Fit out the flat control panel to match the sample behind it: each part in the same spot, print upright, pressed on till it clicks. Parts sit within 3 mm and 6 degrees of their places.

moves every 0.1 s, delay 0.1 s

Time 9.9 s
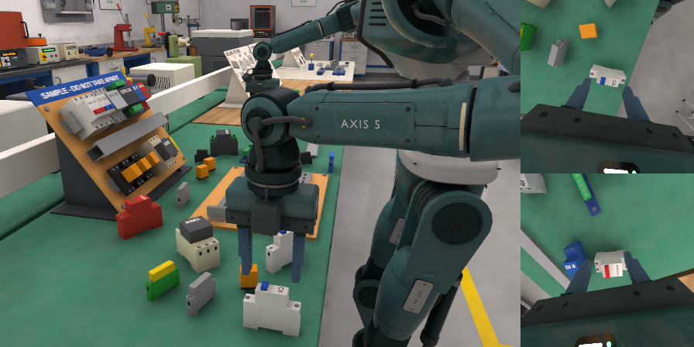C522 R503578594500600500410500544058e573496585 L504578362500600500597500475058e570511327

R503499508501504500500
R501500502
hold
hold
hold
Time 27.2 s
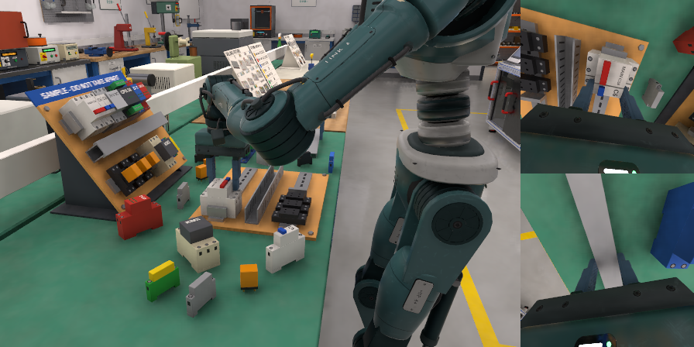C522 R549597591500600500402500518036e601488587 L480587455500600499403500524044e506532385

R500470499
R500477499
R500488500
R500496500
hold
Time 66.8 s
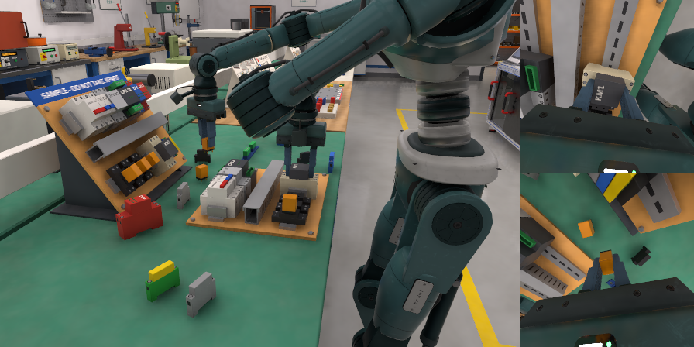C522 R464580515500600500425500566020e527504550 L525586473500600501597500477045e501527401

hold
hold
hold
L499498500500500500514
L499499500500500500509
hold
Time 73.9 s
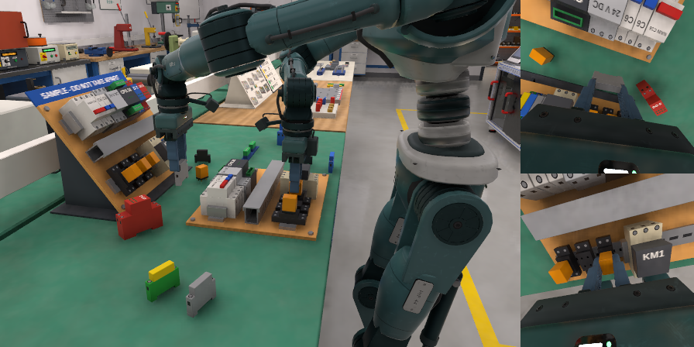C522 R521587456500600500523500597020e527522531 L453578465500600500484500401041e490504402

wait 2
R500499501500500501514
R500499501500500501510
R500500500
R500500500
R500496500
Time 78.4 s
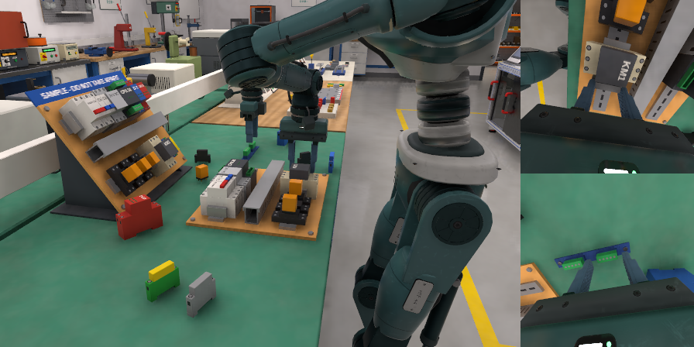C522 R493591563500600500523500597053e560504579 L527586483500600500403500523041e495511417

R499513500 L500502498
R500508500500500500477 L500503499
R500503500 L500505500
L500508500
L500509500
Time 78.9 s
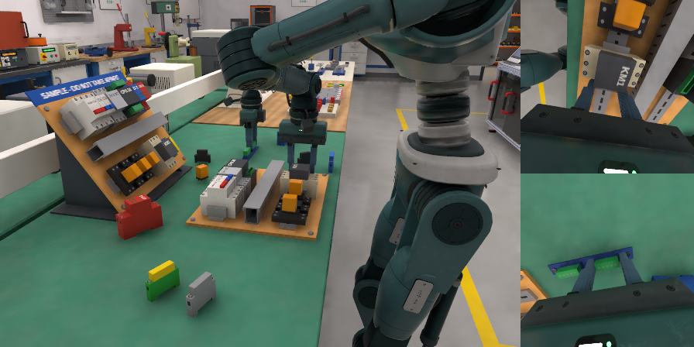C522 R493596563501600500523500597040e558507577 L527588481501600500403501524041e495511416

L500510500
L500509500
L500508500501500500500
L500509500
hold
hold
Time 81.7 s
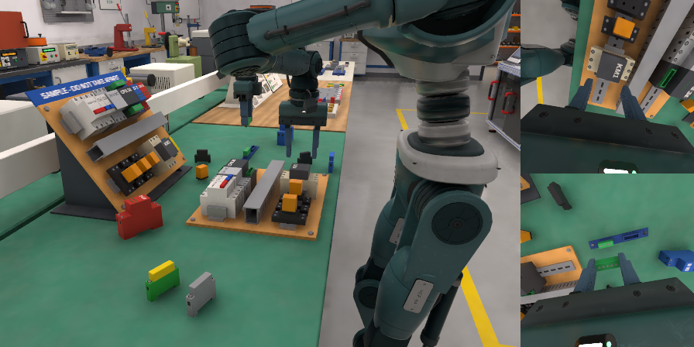C522 R489572543500600500523500597039e554498577 L526575479500600501401500514051e492505413

R489501440 L485500467500462500500
R488500440 L484500465500459500500
R488500440 L483500465500457500500
R488500440 L483500465500457500500
R488500441 L484500465500457500500
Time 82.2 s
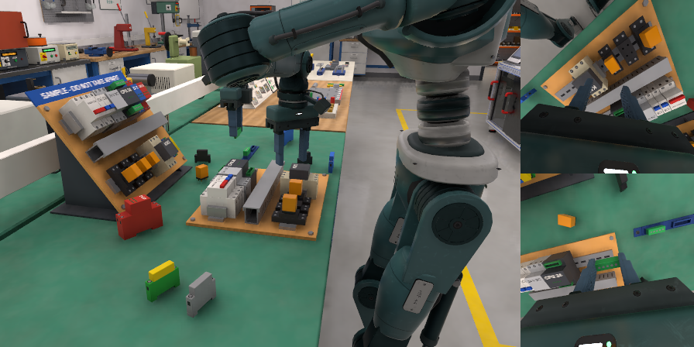C522 R483571511501600500523500597039e536502563 L518574462500600501415501447051e491507392

R488501443e472504458 L484500464500458501500
R490504450e478503462 L484500464499458500500
R492508459e484504467 L483500465499458500500
R496514474e492508477 L483500465500457500500
R498516487 L484501465500457500500
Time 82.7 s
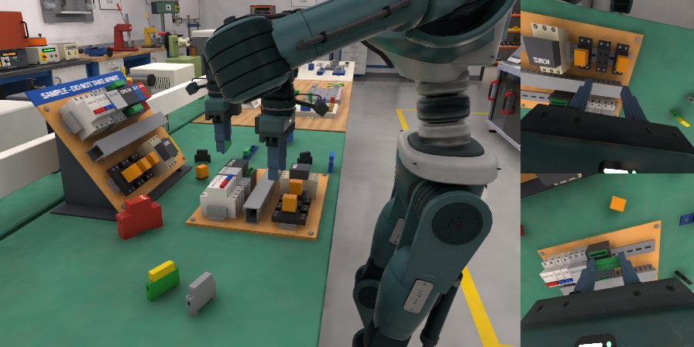C522 R478573483501600500523500597039e523504542 L508574443500600500477500403051e497507369

R499513496 L484500465500458500500
R499508499 L484500465500458500500
R500504500 L483500465500458500500
L483500465499458500500
L483500465499457500500
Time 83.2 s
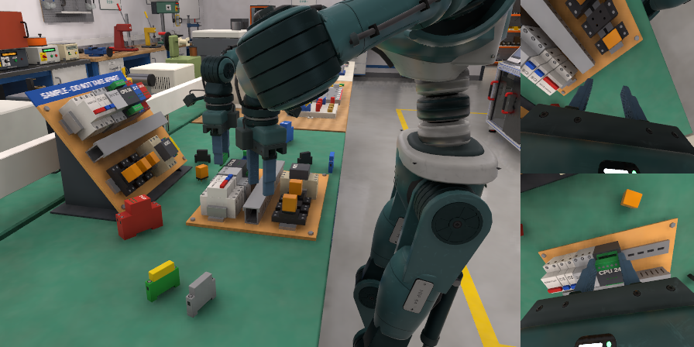C522 R477579480501600500523500597039e522508538 L500574424500600500553500415051e509505350

L483501465500457500500
L483500465500458500500
L484500465500458500500
L484500465500458500500
L483500464500458500500
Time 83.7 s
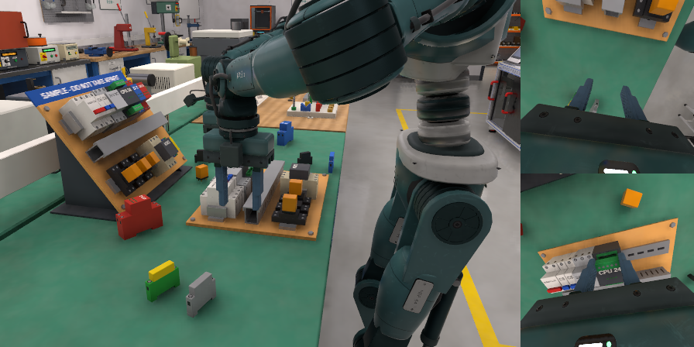C522 R477579480501600500523500597039e522508538 L491574405500600500597500478051e520500338

L483500465500458500500
L483500465500458500500
L483501465500458500500
L483502466500459500500
L486508470500464500500
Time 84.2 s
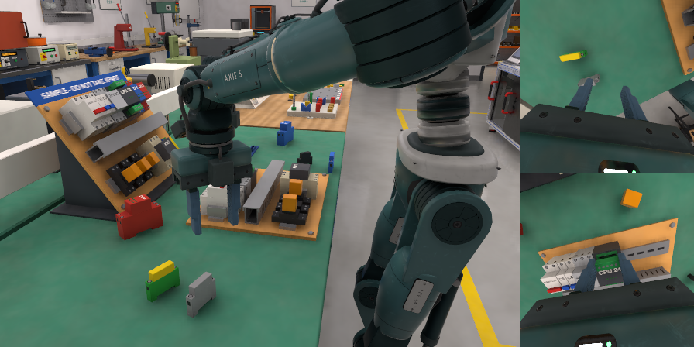C522 R477578480501600500523500597039e522508538 L482574386500600500585500553051e528496332

L489514476500471500500
L492520485500481500500e498501501
L496522493500491500500
L498517498499497500500
L501510499
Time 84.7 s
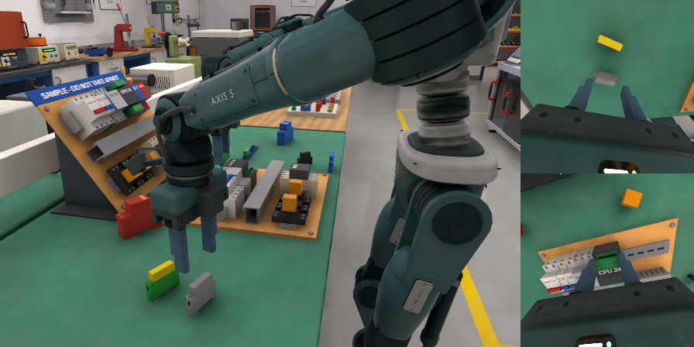C522 R477579480501600500523500597039e522508538 L476582375500600501553500585051e529496331

L500504500
hold
hold
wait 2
R500501500
R499503499
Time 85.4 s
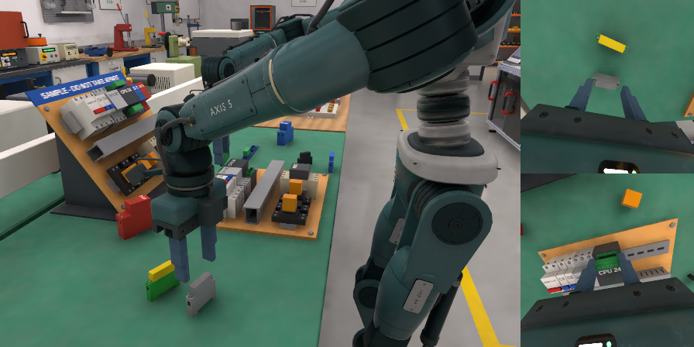C522 R477579480501600500523500597039e522508538 L476584375500600500553500585051e528497332

R499504499
R500505500
R500508500
R500511500
R500511500
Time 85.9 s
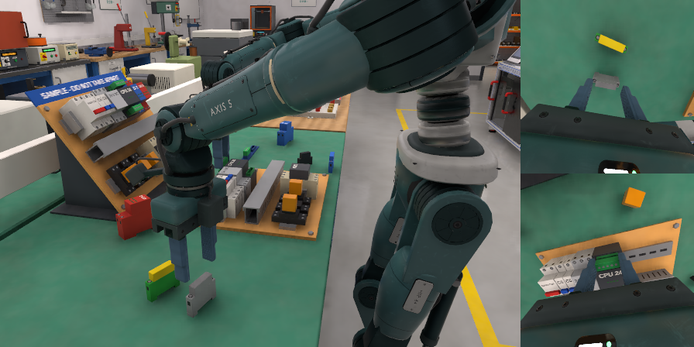C522 R477581479501600500523500597039e523509537 L476584375500600500553500585051e528497332

R500513501
R500514501
R500509500
hold
hold
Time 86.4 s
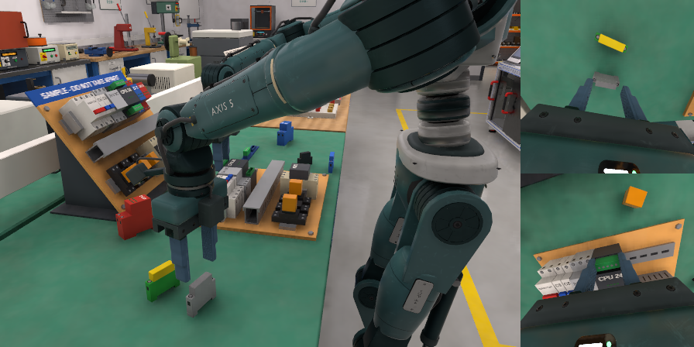C522 R477583480501600500523500597039e523510537 L477584375500600500553500585051e528497332

R500505500
R500502500
R500500500
R500499500
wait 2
R500499500500500500515
R500500500500500500510
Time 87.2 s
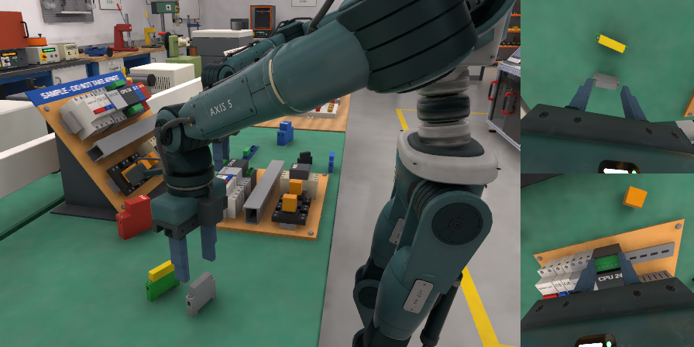C522 R477583480501600500523500597039e523510537 L476584375500600500553500585051e528497332

hold
R500500500
R500496500
R500491500
R500483503
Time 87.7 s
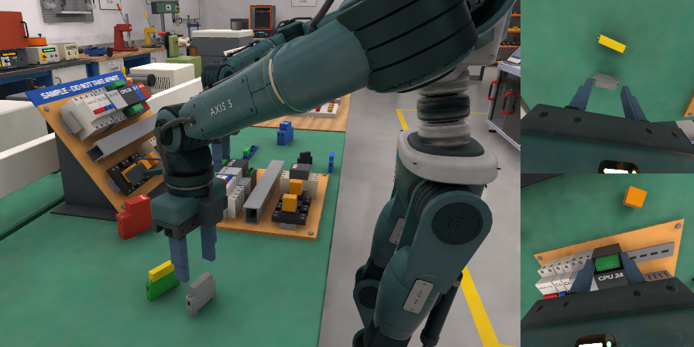C522 R477582480501600500523500597049e523510537 L476584375500600500553500585051e528497332

R501478508500500500504
R504482519e504489519
R507490531e510490528
R510497544e517493535
R511499552e523494539
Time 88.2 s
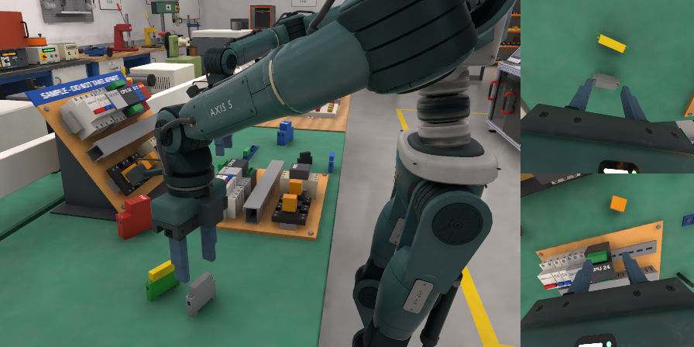C522 R478574487500600500523500597053e525505546 L476585375500600500553500585051e528497332

R512500555
R512501555
R511500556
R512500556
R512503556e530493527
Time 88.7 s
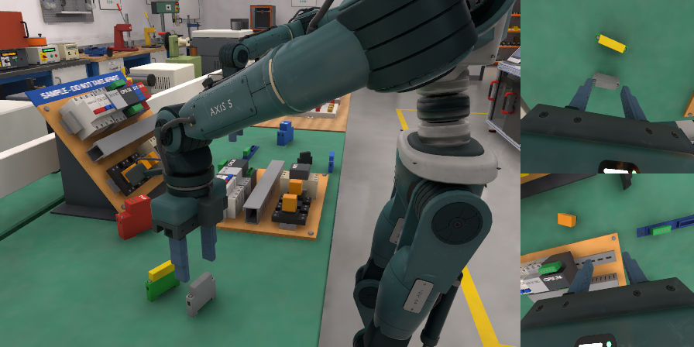C522 R484574516500600499523501597053e539502566 L476584375500600500553500585051e528497332

R512507554e528492523
R510516548501501500500
R507524538
R505529525
R503528513
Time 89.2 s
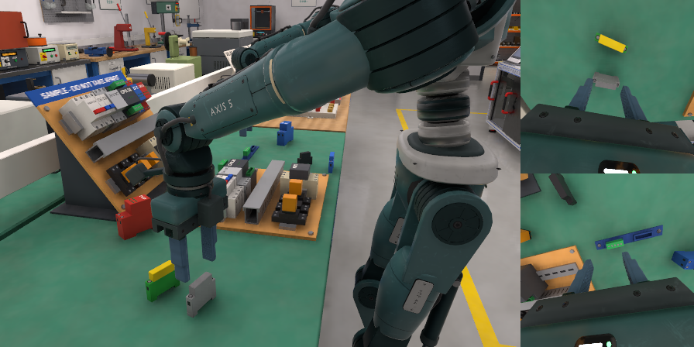C522 R490580542500600500524500597053e553501576 L476584375500600500553500585051e528497332

R501520504
R500510501
R500503500
R500501499
hold
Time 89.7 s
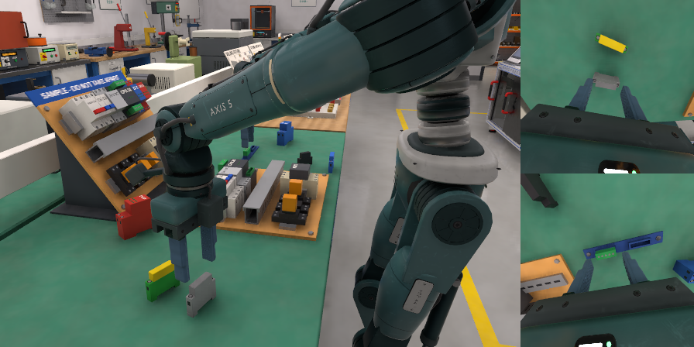C522 R490589546500600500524500597053e554504575 L476584375500600500553500585051e528497332

hold
R500500500
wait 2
R499505500
R499511500
R499515500
R499515501
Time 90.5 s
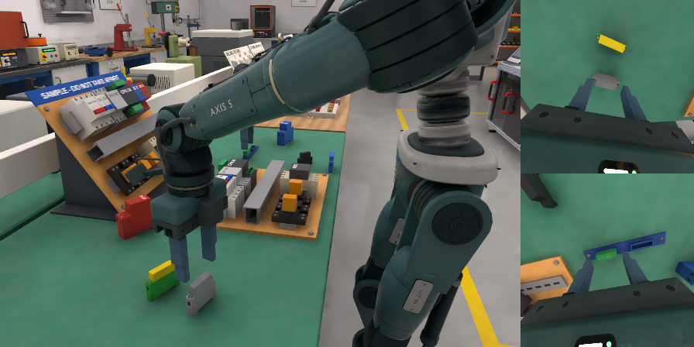C522 R490591545500600500524500597053e553506574 L476584375500600500553500585051e528497332

R499512500
R500508500
R501504500
hold
hold
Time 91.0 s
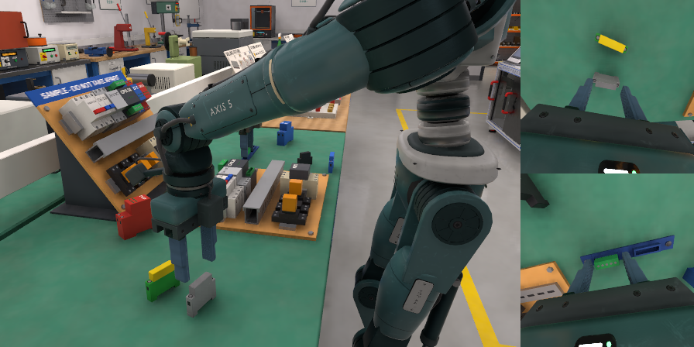C522 R490596545500600500524500597053e552508573 L476584375500600500553500585051e528497332

R500500500500500500477
hold
hold
hold
hold
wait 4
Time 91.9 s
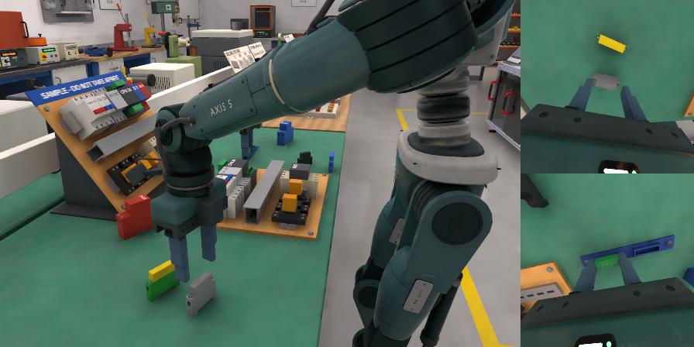C522 R490597545500600500524500597039e552508573 L476584375500600500553500585051e528497332

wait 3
R500499500
R500494500
R499487500
R500477500
R500470500e504484508
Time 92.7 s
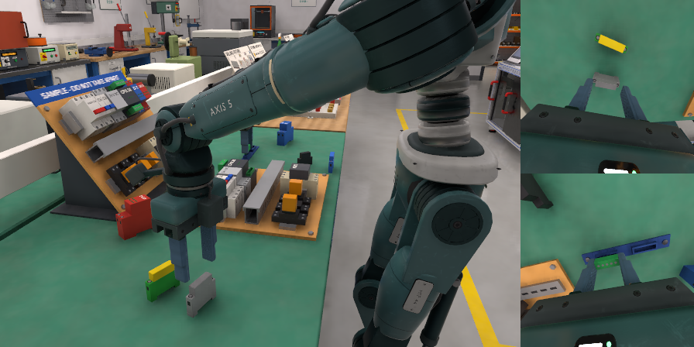C522 R490593545500600500524500597039e553507574 L476584375500600500553500585051e528497332

R500471500
R500478500
R500488500
hold
hold
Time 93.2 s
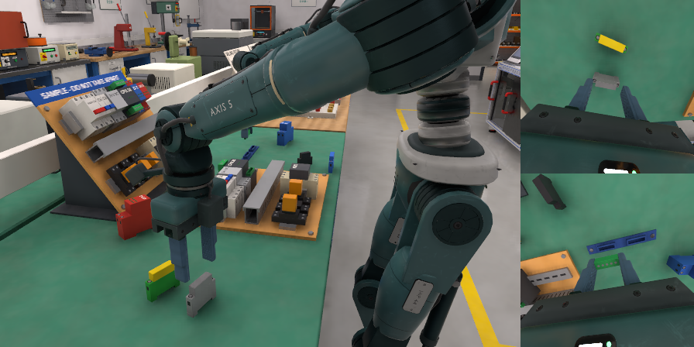C522 R490582545500600500524500597039e554501577 L476584375500600500553500585051e528497332

R500500500
R500499499
R501496497
R501490492
R501481480
R501475467
R502480453
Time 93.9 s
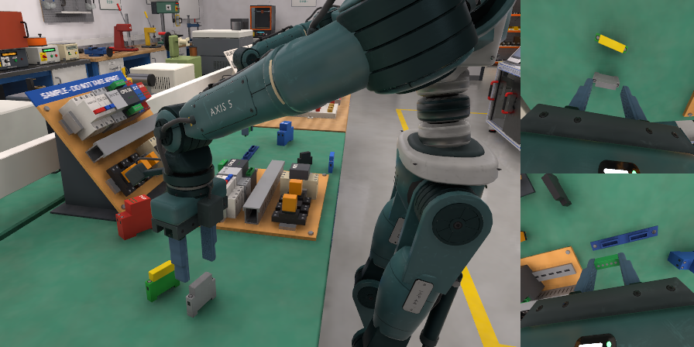C522 R490577541500600500524500597039e554500577 L476584375500600500553500585051e528497332

R504489445e479501486
R504496441e474503481
R504499440e472505477
R504500440e472508473
R504500440e472509469
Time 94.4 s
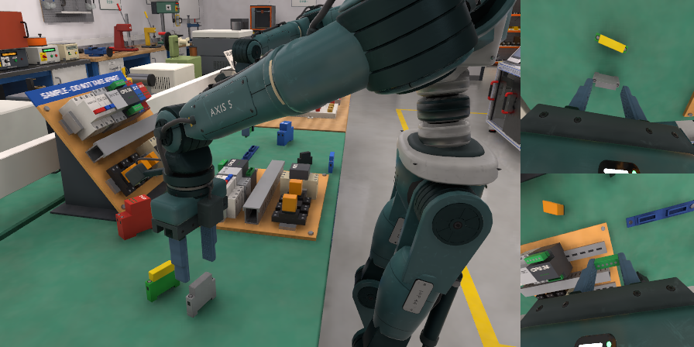C522 R492571513500600500524500597039e542501568 L476585375500600500553500585051e528497332

R505500441e473509466
R504501442e474508464
R503504450
R503508459
R502513474
